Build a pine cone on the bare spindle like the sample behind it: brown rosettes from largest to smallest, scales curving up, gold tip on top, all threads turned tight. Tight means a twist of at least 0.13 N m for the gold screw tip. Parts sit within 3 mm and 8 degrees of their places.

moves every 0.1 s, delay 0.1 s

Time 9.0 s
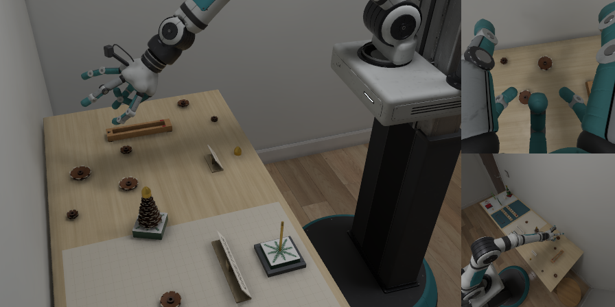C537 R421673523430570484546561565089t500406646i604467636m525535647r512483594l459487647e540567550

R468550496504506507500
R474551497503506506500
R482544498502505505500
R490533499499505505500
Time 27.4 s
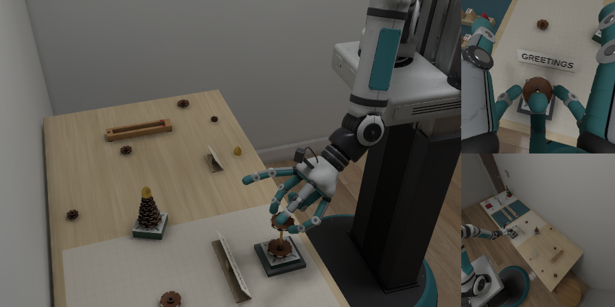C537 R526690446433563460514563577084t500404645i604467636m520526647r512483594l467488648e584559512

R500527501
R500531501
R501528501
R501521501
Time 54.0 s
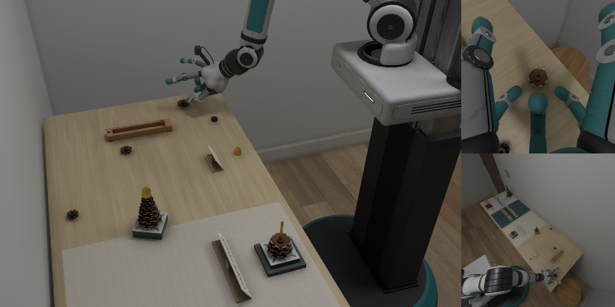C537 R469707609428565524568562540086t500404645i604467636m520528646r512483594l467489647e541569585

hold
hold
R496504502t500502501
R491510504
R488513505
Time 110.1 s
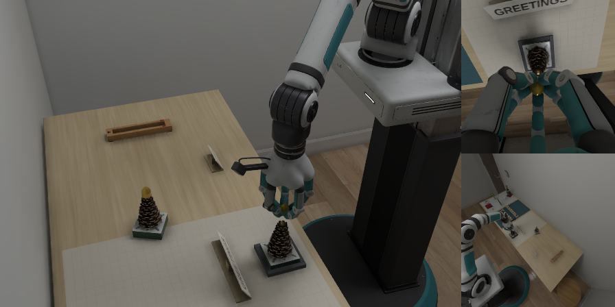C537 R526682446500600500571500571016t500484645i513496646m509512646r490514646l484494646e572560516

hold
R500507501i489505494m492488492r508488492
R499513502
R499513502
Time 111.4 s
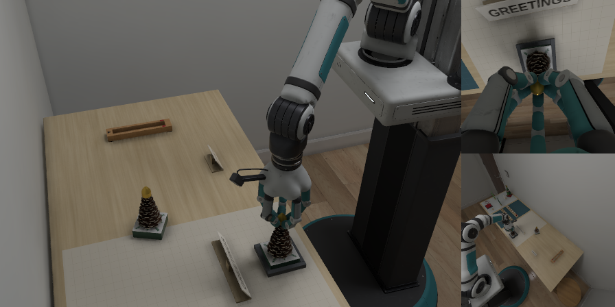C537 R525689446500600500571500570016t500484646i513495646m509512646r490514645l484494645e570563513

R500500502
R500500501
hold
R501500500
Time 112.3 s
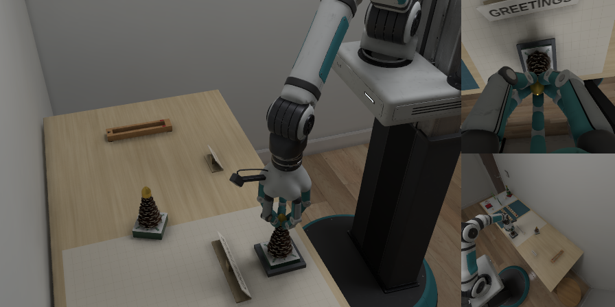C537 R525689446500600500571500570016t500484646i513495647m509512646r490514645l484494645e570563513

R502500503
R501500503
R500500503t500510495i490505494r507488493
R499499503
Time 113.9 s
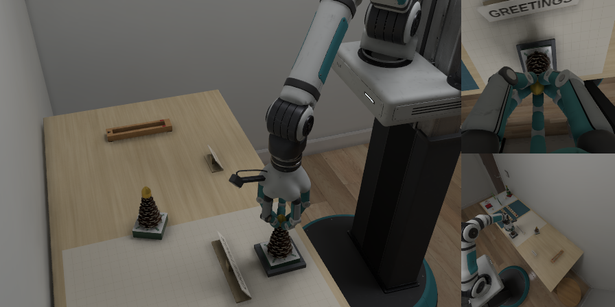C537 R525689446500600500571500570016t500484646i513495646m509512646r490514646l484494646e570564513

R501499502t501511494l515504492
R501499502
R501500502
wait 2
R500500502500506500500
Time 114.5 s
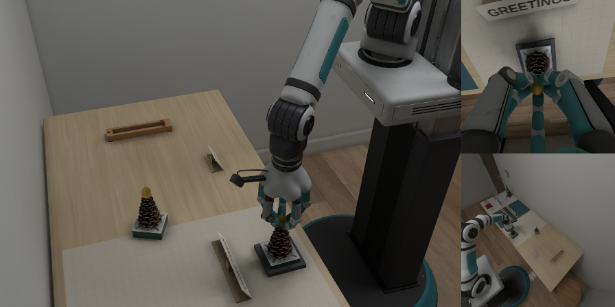C537 R525690446500600500571500570016t500484646i513495646m509512646r490514646l484494646e570564513

R500500502500514500500
R501500502500530500500
R501500502500544500500
R501500501499550500500
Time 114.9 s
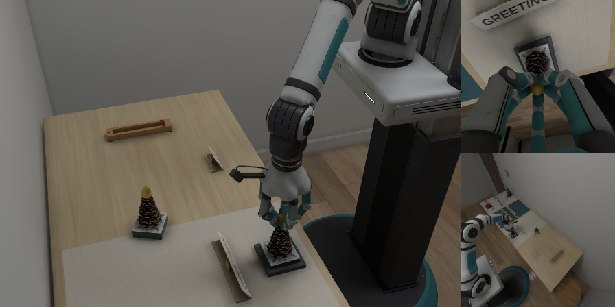C537 R526690446500600500590500543016t500484646i513495646m509512646r490514646l483494646e570564513

R501500501499552500500
R501500502500552500500
R501500501500552500500
R501500501500552500500
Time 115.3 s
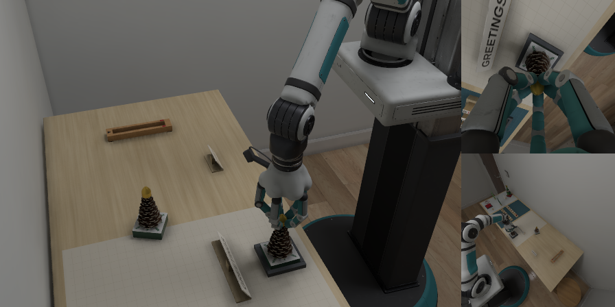C537 R526690446500600500594500467016t500484646i513495646m509512646r490514646l483494646e570564513

R501500501500552500500
R501500501500552500500
R501500501500552500500
R500500501500552500500
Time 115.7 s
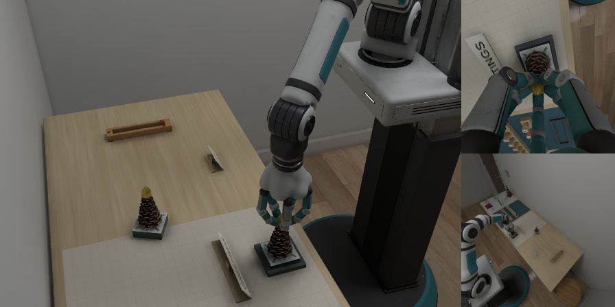C537 R526690446500600500543500410016t500484646i513495646m509512646r490514646l484494646e570564513

R500500501500552500500
R500500501500552500500
R500500501500552501500
R500500501500552501500t501511493m490489491r506487492l516503491
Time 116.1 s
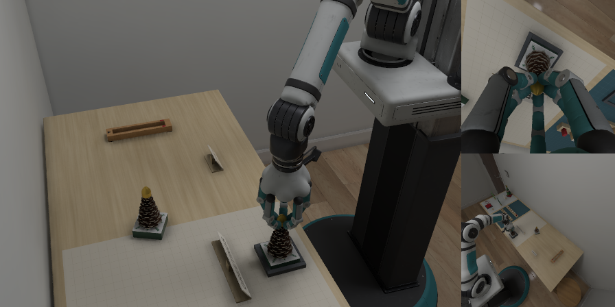C537 R526690446500600500467500406016t500484646i513495646m510512646r490514646l484494646e570564513

R500500501500552500500
R500500501500552500500
R500500501500552500500
R500500501500552500500
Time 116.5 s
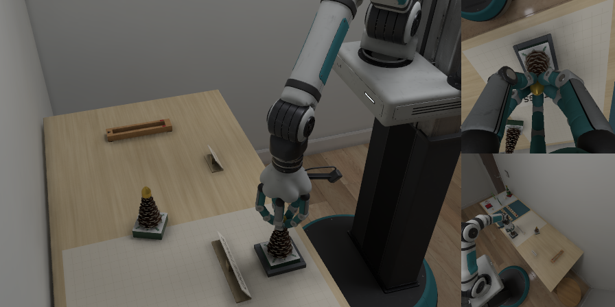C537 R526690445500600500409500458016t500484645i513495646m509512645r490513646l484494646e570564513

R500500502500552500500
R500500502500551500500t501511494m492489492l516504491
R500499502500551501500
R499499502500552501500
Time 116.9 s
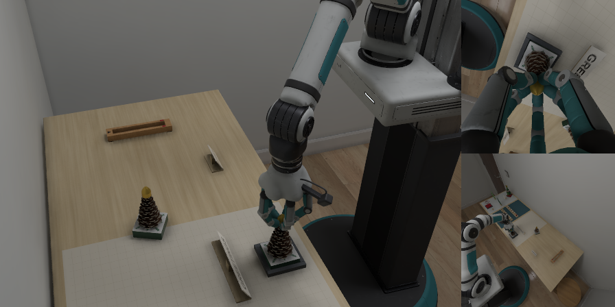C537 R526690445500600500406500535016t500484645i513495646m509512645r490513645l484494646e570564513

R500500502500552500500
R500500502500551500500
R500499502500551500500
R500499502500551500500
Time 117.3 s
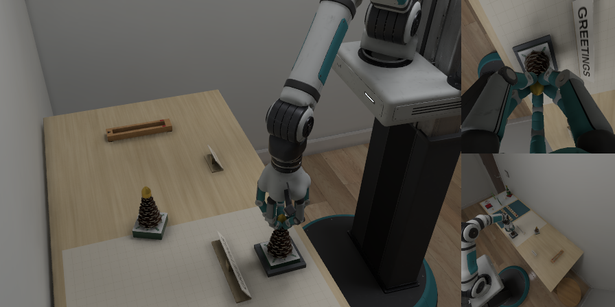C537 R525690446500600500458500591016t500484645i513495646m509512645r490513645l484494646e569564513

R500500502500552500500
R501500502500552500500
R501499502500538500500t501511494r507488493l516505491
R501499501500516501500
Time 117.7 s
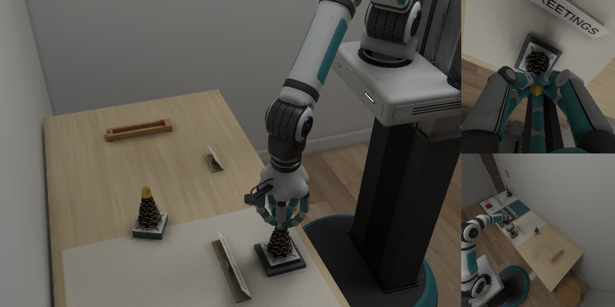C537 R525690446500600500533500594016t500484645i513495646m509512645r490513645l484494646e569564513

hold
R501500501500500500500
Rt501511494i491505495m492489493l515505491
Rt500505497i496502498m496495497r503494497l508502496
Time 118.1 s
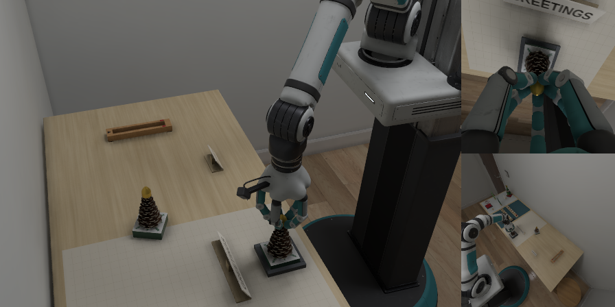C537 R525690446500600500540500592016t500484645i513495646m509512645r490514646l484494646e570564513

R500499501500498500500t500499500i500499500m500499500r500499500l501500500
R500499502500497500500i501500500m500501500r499500500l499500500
Rt500499500r500501500
R501500501499497500500i501500499m501501499r500501499l500500499
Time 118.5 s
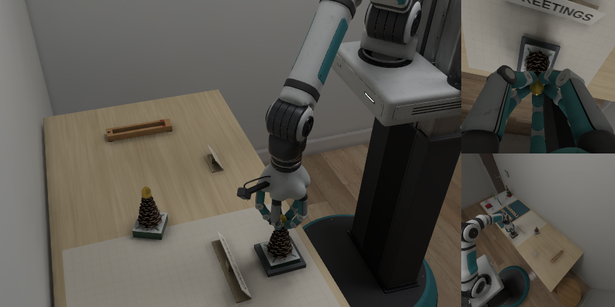C537 R525690446500600501538499593020t500482646i515495647m510513646r488515646l482493646e570564513

R501500501499494500500t500499499i502500499r500501499l499500499
R500499501500489500500t500497500i503499500m502502500r499502500l498499500
R500499501500482500500t500497500m502502500r499502500l498499500
R501499501500471500500t500499500r499502500
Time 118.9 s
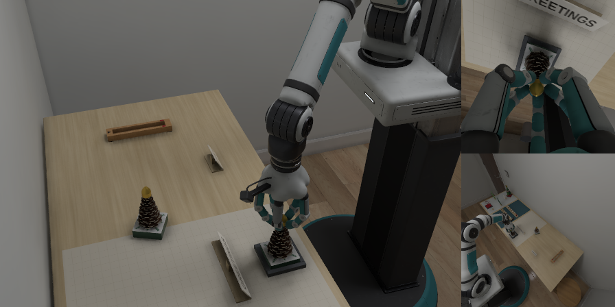C537 R525690446500600500521500598024t500480645i517494646m511515645r487517646l480493646e569564513

R501499502500459500500r500501500
R501498501500452500500i502499500r500499500
R501498501500449500500r500499500
R501499501499448500500t500499501i503499500m501501501l500501500
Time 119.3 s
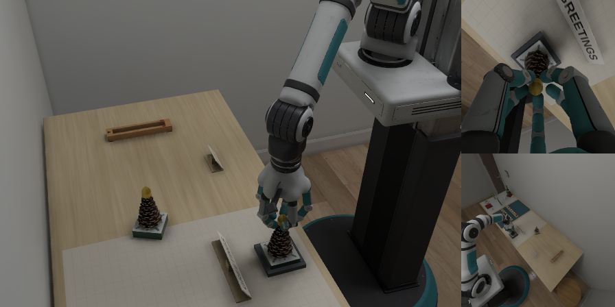C537 R525690446500600501453500588025t500480645i518494646m512516645r487517646l479492646e570564513

R501499501499448500500t500498501m501502501r500501500
R501499502500448500500
R501499501500448500500r500501501
R501499501500448500500
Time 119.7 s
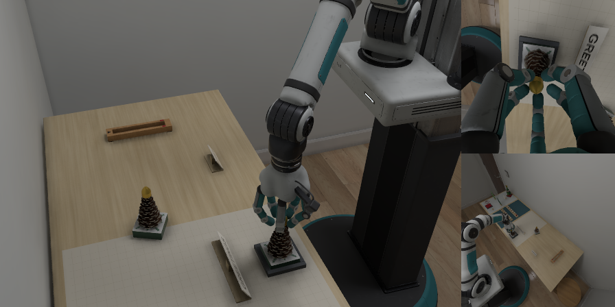C537 R525690446500600500404500528028t500478646i520493646m513517646r487518646l479493646e570564513

R501499501500448500500i501500500
R501499501500448500500
R501499501500448500500l499500501
R501499501500448500500
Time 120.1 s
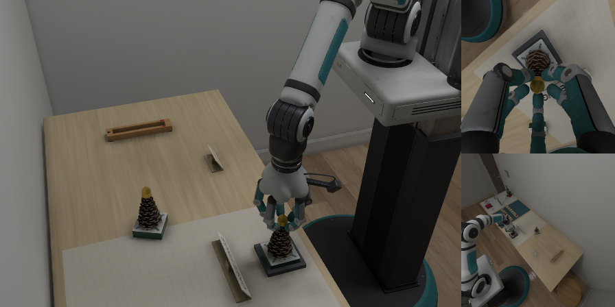C537 R525690446500600500413500451028t500478646i521493646m513518646r487518647l479493646e570564513

R501499502500449500500
R500499502500449500500
R500498501500448500500
R501499501500448500500
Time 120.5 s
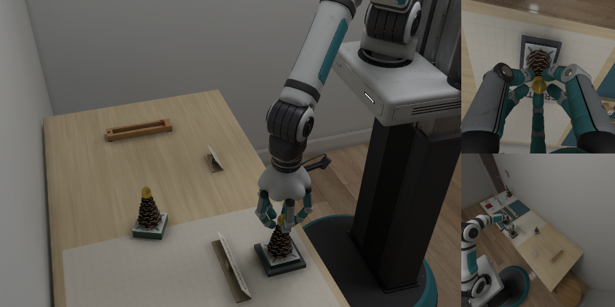C537 R525690446500600500474500404028t500478646i521493646m513518646r487518647l478493647e570564513

R501499501500448500500
R501499501500448500500
R501499501500448500500
R501499501500448500500
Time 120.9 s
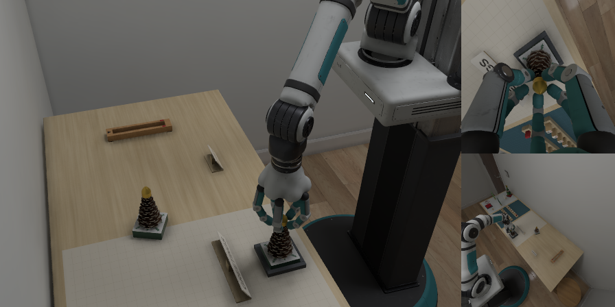C537 R525690446500600500551500414028t500478646i521493646m513518646r487518647l478493647e570564513

R501498501500448500500
R501498501500448500500
R501499501499448500500
R501499502499448500500
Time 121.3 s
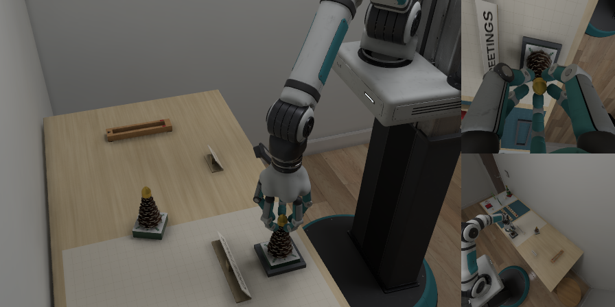C537 R526690446500600500597500476028t500478646i521493646m513518646r487518647l478493647e570564513

R501499502500448500500
R501499501500448500500
R501499501500449500500
R501499501500455500500
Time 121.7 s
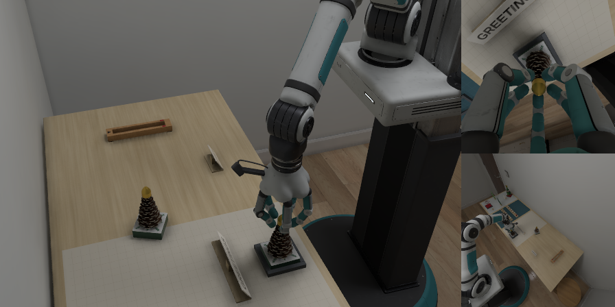C537 R526690446500600500585499552028t500478646i521493646m513518646r487518647l478493647e570564513

R501499501500474500500
hold
hold
R500498502499501500500r501499500l501500500
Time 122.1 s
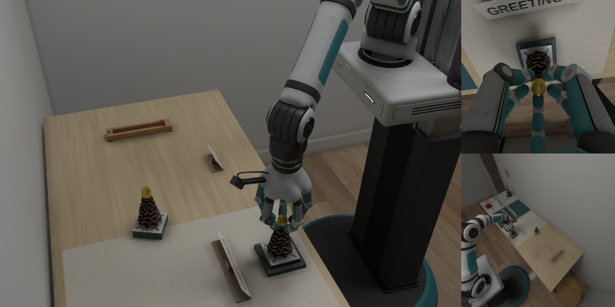C537 R526690446500600501571499570028t500478646i521493646m513518646r487518647l478493647e570564513

R500498502499503500500t500503501i497501501m498497501r503496500l505501500
R501499501500505500500t500504501i496501501l505502500
R501499501500507501500t500505500i495502500m497496500r503495500l506502500
R501499501500511501500t500506499i494502499m496495499r501499499l506502499
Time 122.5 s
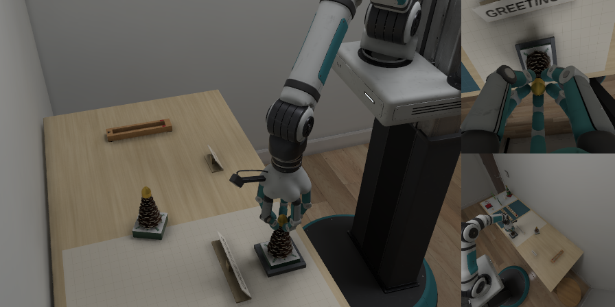C537 R526690446500600500576500565021t500482647i518494647m511515647r489515647l482494647e570564513

R501499501500518500500t500506499i494502499m496495499l504501499
R500499501500530500500t500501500i495502500m499499499l501500499
R500499501500540500500t500503498i495502497m495494496r504493497l507502496
R501499501500546500500t500506496i491503494m492490493r508488494l513504494
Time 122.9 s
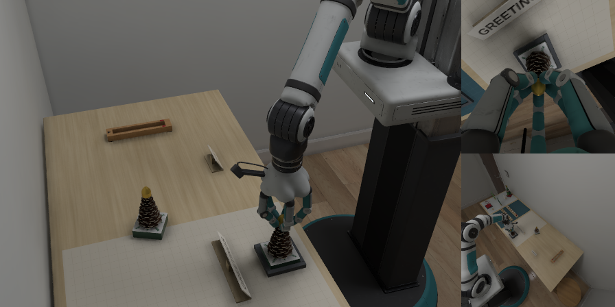C537 R526690446500600500596500527019t500484647i515495647m511514647r490515647l483495647e570564513

R501499501500550500500t500510494i486504491m489486490r510484491l517505491
R501499501500551500500t500510494i486505491
R500499502500551500500r509486491
R500499502500551500500m488488491l515507491
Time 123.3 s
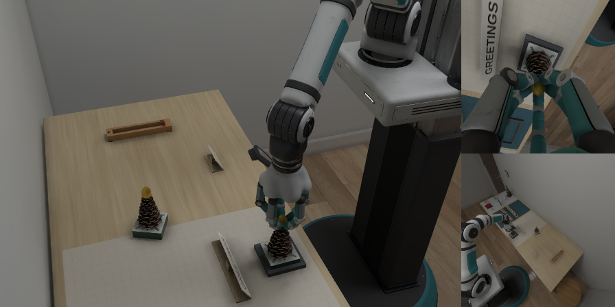C537 R526690446500600500588500453016t500485646i515495646m511513647r491513646l485494647e570564513

R501499501500551500500
R501499501500551501500
R501499501500552501500
R501499501500552500500
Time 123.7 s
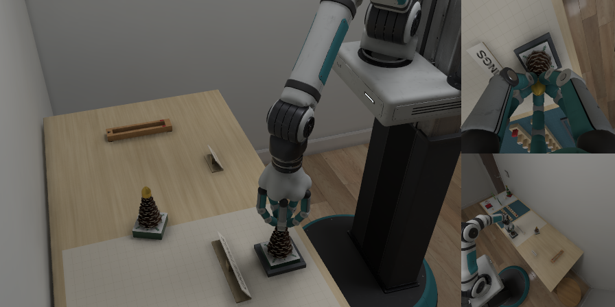C537 R526690446500600500529500404016t500485646i515495646m511513647r491514646l485495647e570564513

R500499501500551500500
R500499501500551500500
R501499501499551500500
R501499501499551500500
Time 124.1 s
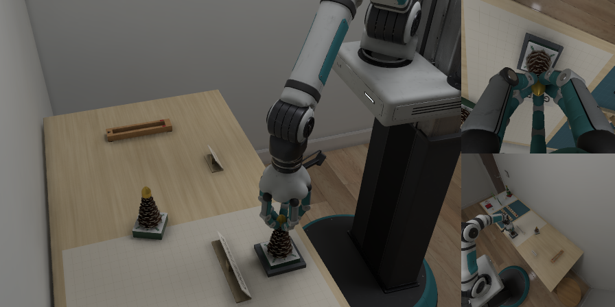C537 R526690446500600500453500412016t500485646i514496646m511513647r491514646l485495647e570564513

R500499501500551500500
R500499501500551500500
R501499502500551500500i486504492m487489491l514507491
R501499502500551500500
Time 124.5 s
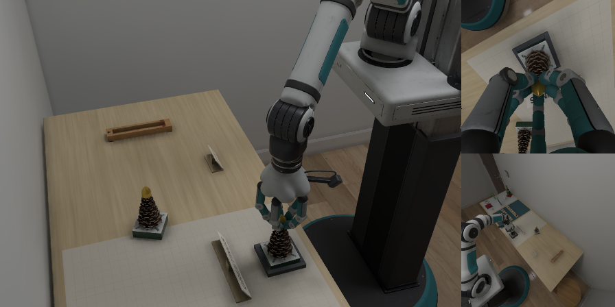C537 R526690446500600500404500471016t500485646i514496646m510513647r491514647l485495647e570564513

R501499501500551500500
R500499501500551500500
R500499501500551500500
R501499502500551501500
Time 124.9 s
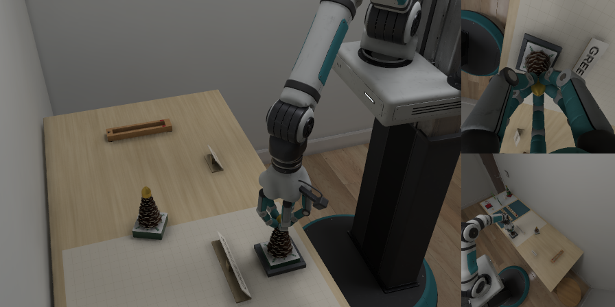C537 R526690446501600501412500547016t500485646i514495646m510513647r491514647l485495647e569564513

R501499502500551501500
R501499501499551500500
R500499501499551500500
R500499501500551500500
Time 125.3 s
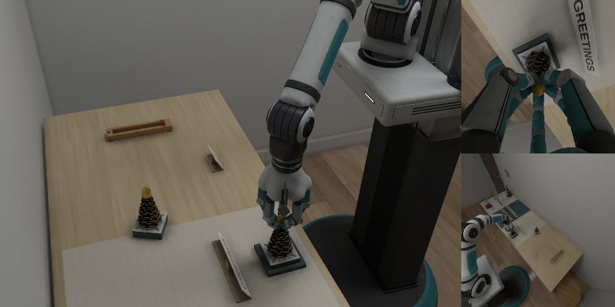C537 R526690446500600500470500595016t500485646i514495646m510513647r491514647l485495647e570564513

R501499501500552500500t500509495m487489490r508486491l514508491
R501499501500551501500
R500499502500535501500
R501498501500514500500
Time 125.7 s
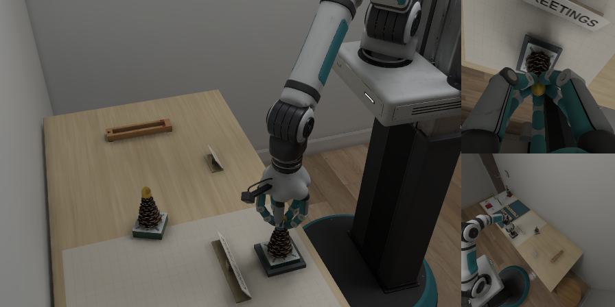C537 R526691446500600500538500593016t500485646i514496646m510513646r490513647l485495647e570564513

R501498501500503500500
hold
hold
Rt500508496i488503493m489490492r508488492l513508492
R500499501500498500500t500504498i494502497m495495497r504494497l506504497
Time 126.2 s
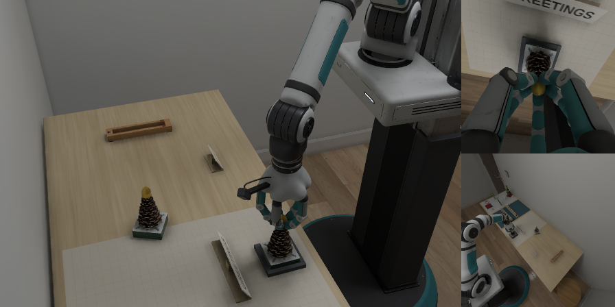C537 R526691446500600500540500592016t500485646i514496646m510513646r490513647l485495647e570564513

R500499501500497500500t500499500i501500500m500501500r500499500l500500501
R501499502500497500500r499500500l499500500
R501499502500496501500t500499500m500500499r500500499
R501499501500493501500i500500499m500500499r500501499l499500499
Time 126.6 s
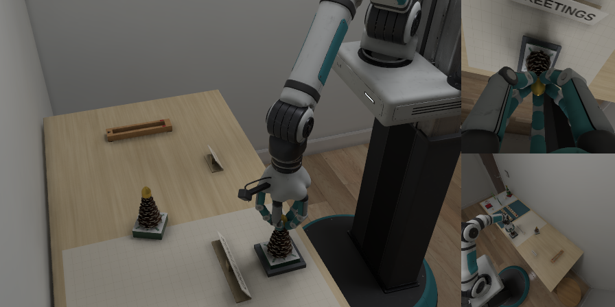C537 R526691446500600500535500594020t500483646i516495647m511515647r489515647l483494648e570564513

R501499501499487500500t500498499i502499499m501501499r499502499l498500499
R500499501499478500500t500495500i505498500m503504500r498504500l495499499
R500498501500466500500i505497500r498504500l494499499
R501499501500456500500i504498501r499502500l496499500
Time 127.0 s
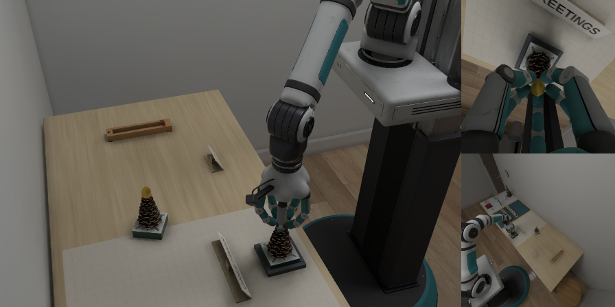C537 R526690446500600500501500600027t500479646i520494646m513517646r487518647l480493646e570564513

R501499502500450500500l499500500
R501499502500448500500t500499500
R501499501500448500500
R501499501500448500500
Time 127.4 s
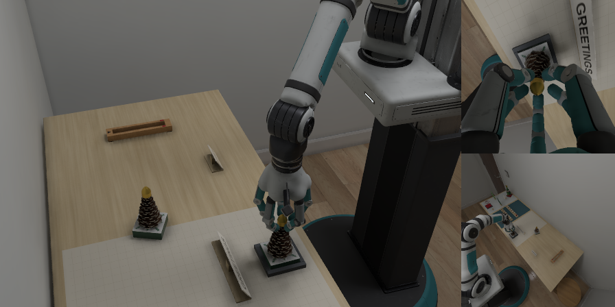C537 R526691446500600500431500572030t500478646i522493647m514519647r487519646l478493646e570564513

R501499501500448500500
R501499501500449500500
R500499501500449500500
R500498501500448500500
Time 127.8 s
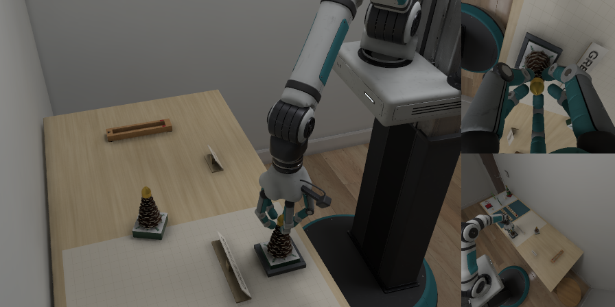C537 R526691446500600500400500502030t500478646i522493647m514519647r487519646l478493646e570564513

R501498502500448500500
R501499502500448500500
R501499501500448500500
R501499501500448500500
